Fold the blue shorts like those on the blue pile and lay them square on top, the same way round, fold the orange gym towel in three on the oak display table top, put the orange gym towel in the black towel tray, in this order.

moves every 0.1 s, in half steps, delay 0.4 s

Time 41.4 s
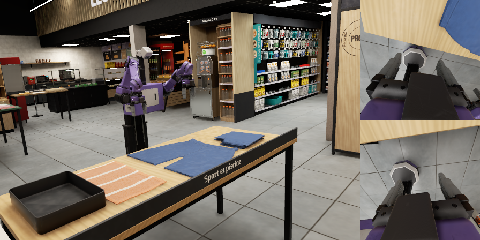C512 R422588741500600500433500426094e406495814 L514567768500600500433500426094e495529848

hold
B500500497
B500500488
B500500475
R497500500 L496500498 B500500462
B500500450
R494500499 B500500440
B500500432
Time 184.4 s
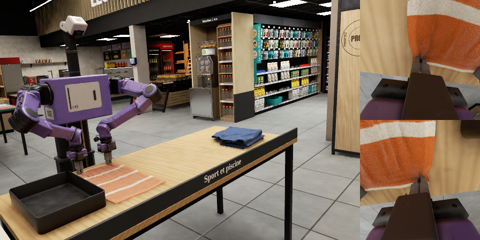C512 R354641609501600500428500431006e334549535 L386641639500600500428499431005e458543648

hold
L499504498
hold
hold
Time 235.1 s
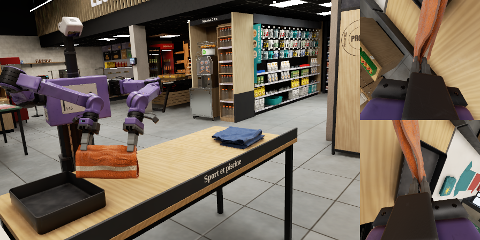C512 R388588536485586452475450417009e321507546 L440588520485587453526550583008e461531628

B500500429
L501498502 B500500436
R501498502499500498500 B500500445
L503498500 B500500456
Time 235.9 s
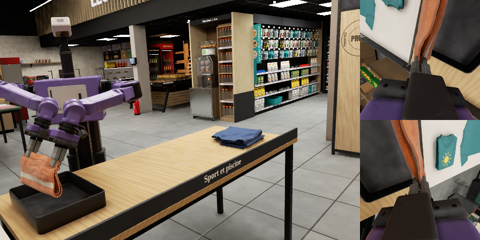C512 R334588528466587463442450435009e277507565 L375588492467587463558550565008e438531582

L506500501
hold
hold
R498500501 L498498501499500498500
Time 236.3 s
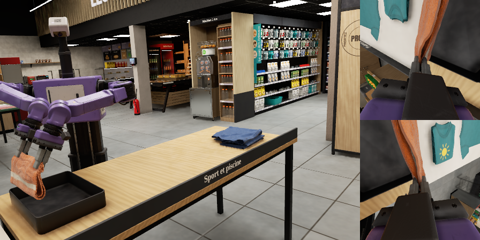C512 R325587529464587465438450439009e271507570 L364587490465587465562550561008e433531576

hold
hold
hold
hold
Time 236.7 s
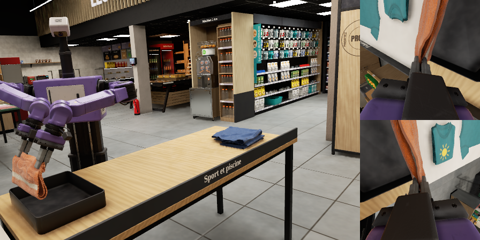C512 R326587529464587465439450439009e271507570 L365588490464587465562550561008e434531577

hold
hold
hold
hold
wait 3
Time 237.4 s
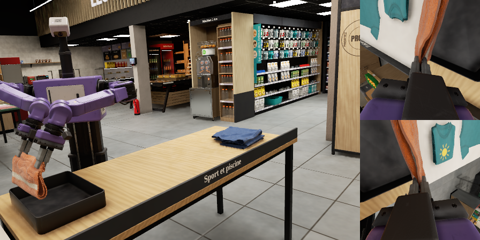C512 R326587529464587465439450439009e271507570 L365587491465587465562550561008e434530577

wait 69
R503502503 L501502502
R505504506502500499500 L504504505
R509508511 L509508508
R511512514 L513512513
R514518517500502497500 L517518517502500499500
R516522520502502496500 L518522519503500497500
R518528519 L518528519
R518532519 L515534519502502496500
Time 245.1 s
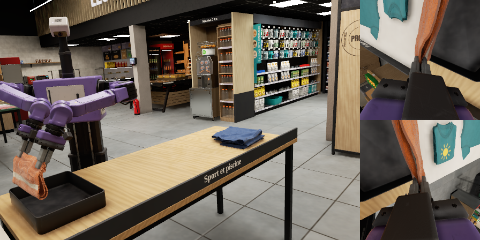C512 R327588530465587465439450438009e272507569 L365588491465587465561550561008e435530577

R514538514503500497500e508524491 L511540514502502496500
R508544509503502495500 L510544510503502495500
R504548505 L507548505
R500552503503502495500 L501550502505500496500
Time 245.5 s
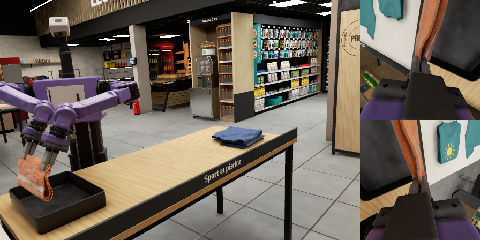C512 R329592533466588466438452438009e274508569 L368592494466587466562549562008e438531578

R500552503 L498552501e489528496
R501554502505500496500 L501552502503500495500
R501552502 L501554502
R501552502503500495500e501540492 L501552502503500495500
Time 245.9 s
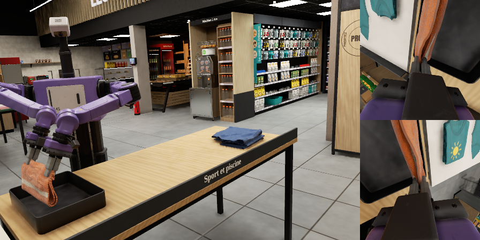C512 R331599534467589468437454438009e275512567 L370599496467589467563546562008e438533579

R503550503503500495500 L503550503503500495500
R504548505505500493500 L504546505505500493500
R508544509505502493500 L508544509505502493500
R513540513507502492500 L513542513507500492500
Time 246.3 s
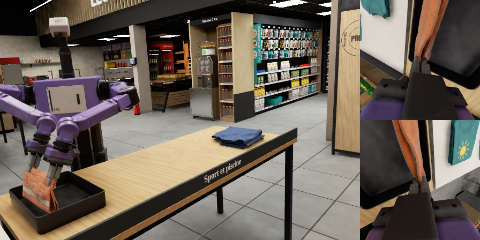C512 R331607534468590469436456437009e276517566 L369607496469590469564544563008e436537578

R517538517507500492500 L519540518508500491500
R519538521508500491500e500528497 L521538519508500491500
R520536522508500491500e500532497 L522536521510500490500e500514503
R522536524510500490500 L522534521510500490500
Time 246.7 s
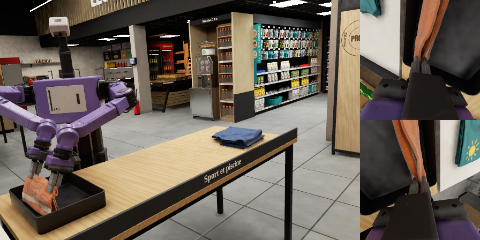C512 R332615535471591471435459436009e276522565 L370615496471591471565541564008e434540577

R523532522511500488500 L522532521511500488500
R522530521511500488500 L522530521511500488500
R522528521513502487500 L522528521511500488500
R519526521513502487500 L522526521513500487500
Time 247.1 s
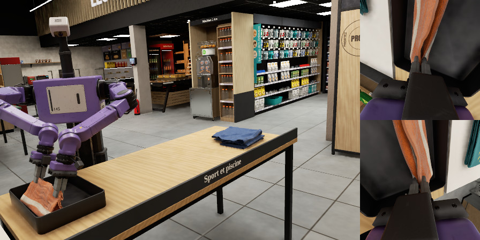C512 R335621538475593475434464434009e277526565 L373621499475594475566535566008e433541577

R520524522514502486500 L520524522514500486500
R520524522513500484500 L520524522516500485500
R521522519515500483500 L521524519516500485500
R519522518515500483500 L519524518516500482500
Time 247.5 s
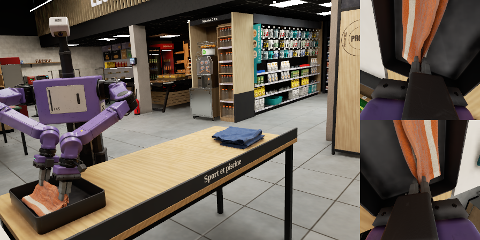C512 R338626541480596481432472432009e277530564 L377626503481596480568528568008e433543577

R518520516516500482500 L518522516516500482500
R515522516519500482500e478534505 L515520516518500481500
R513518513517500483500e477536506 L514518514517500483500
R510516512517500483500e477532506 L512516511517500483500
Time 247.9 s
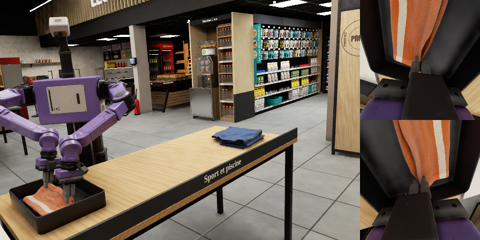C512 R341630545488599488430483431009e276534564 L380630506488599488570517570008e431543576

R508514509513500484500 L508512509514500486500
R506512508512500486500 L506510508513500487500
R505508506510500490500 L505508506510500490500
R504506505508500494500 L504506505508500491500
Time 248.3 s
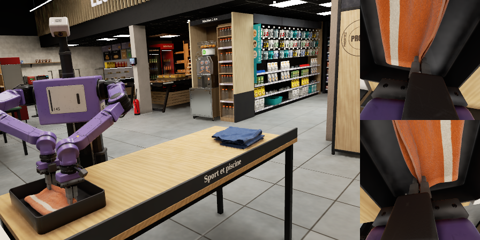C512 R344633547497600497429496430009e273539565 L382633508497600497571504571008e426544575

R503504503505500496500
R501502502503500497500
hold
hold
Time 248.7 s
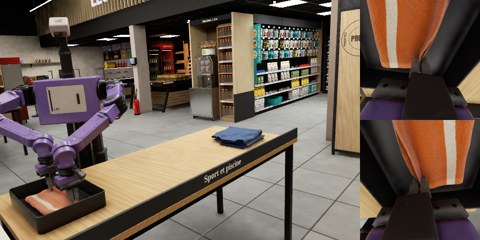C512 R345635548504600503429505430009e270542566 L383635509503600504571495571008e421546574

hold
R503500503502498499510 L504500502500500500511
R508500507502498499520 L509500505500500500521
R510500510 L512500508
R512500511500500500511 L510500510500500500511
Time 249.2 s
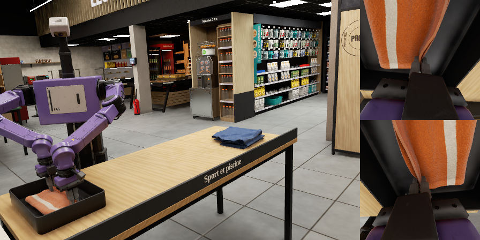C512 R345635548505600504429507430009e270543566 L384635510505600505570493571008e419546573

R510500510 L510500510
R509500511500500500510 L509500511500500500510
R509500511 L509500511
R509500511 L509500511
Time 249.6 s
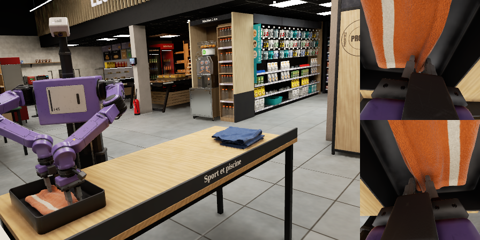C512 R346635549505600505430507429029e270543566 L385635510505600505570493571029e421546574

hold
hold
R504496505 L503496503
R504492505 L504490505
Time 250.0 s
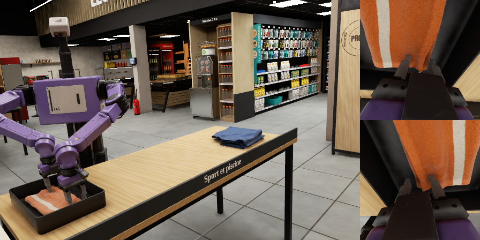C512 R347635551505600505430507429050e272542566 L386635512505600505571493571050e423545574

R508482509 L508482509
R510474510e502490499 L510474512
R509466508500500503500e502484499 L509464511498500501500e532482508
R505460506498500504500 L505458506497500503500
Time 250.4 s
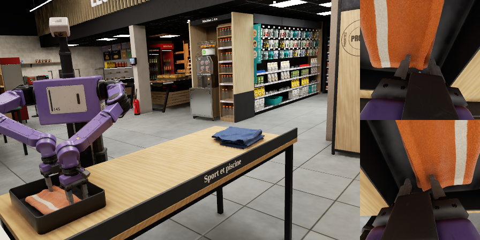C512 R348635552505600505430507429050e272542566 L387635513505600505570493571050e425545574

R501456502497500505500 L503454503497500505500
R501452502497500505500 L501452502497502505500
R501452502497500505500 L501454502497500505500
R500450500495500504500e499466498 L500452500497500505500
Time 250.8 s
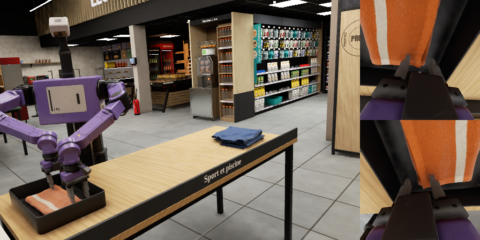C512 R350631553505600505430507429050e272541565 L388632514505600505570493571050e428542575

R500450500495500504500e499470498 L500450500495500504500
R500448500 L501448502495500504500
R501446502 L501446502
R504444505500500503500 L503446503
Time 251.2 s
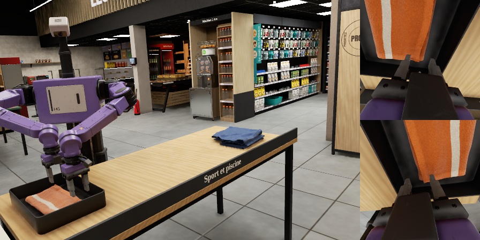C512 R350624553502600503429504429050e273535565 L389624515502600502571497570050e433538577

R504444505e501468502 L504444505
R505442506e497470503 L503442507
R503442507 L506442508
R506442508 L506442508e516474510
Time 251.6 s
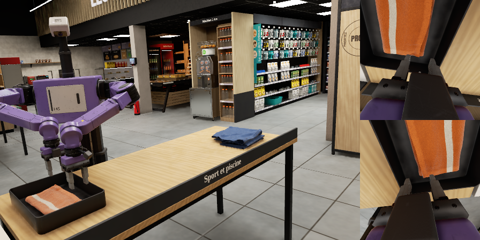C512 R350616553501600501429501429050e272530565 L389616515500600500571500571050e437533578

R506448508 L506448508e516482510
R506454508 L505454509e512482508
R505466506 L505464506e512488508
R503474503 L504474505e507488505
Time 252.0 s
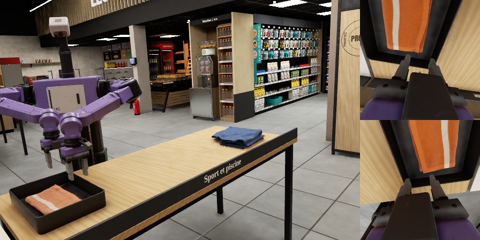C512 R351607554500600501429501429050e272525565 L390607516500600499571500571050e439529579

hold
hold
L500498500
hold
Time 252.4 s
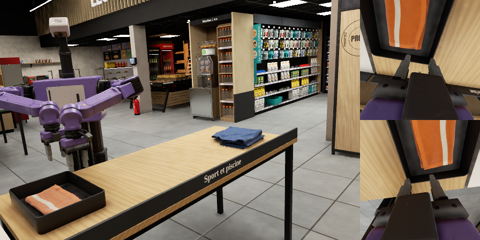C512 R352599555500600501429500429050e272521566 L390599517500600499571500571050e442525581

hold
R497496503500500500503 L499496506500500500503
R494492505500500500508 L502492512500500500508
R486484508 L503484523
R480478513500500500509 L506478533500500500508
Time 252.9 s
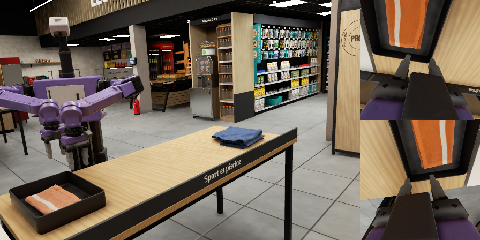C512 R352597556500600501429500429050e272519566 L391598517500600500571500571050e442525581

R474472516 L508470545
R469466519500500500508 L510466554500500500509
R466462522 L511462558
R465462523500500500508e458480515 L512462560501500502508
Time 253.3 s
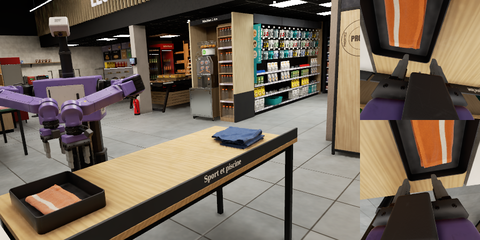C512 R351596556500600501429500429067e271518566 L391596519500600500571500571066e443524582

R465462523 L513460561
R465462523500500500509 L513460561503500500509
R463460522 L512460562e536484538
R463460522 L512460562502500499500e534486539
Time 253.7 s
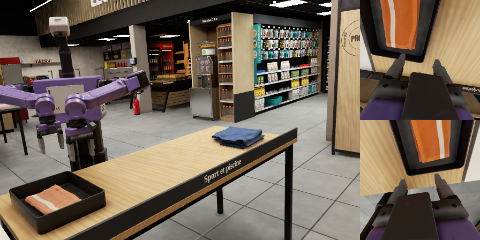C512 R346591559500600501429501429083e266515568 L393591527500600499571501571083e449520586

R463460522 L510460561e534490539
R465462523 L510460561e530484540
R466462522 L512460560e530486540
R466462522 L512460560
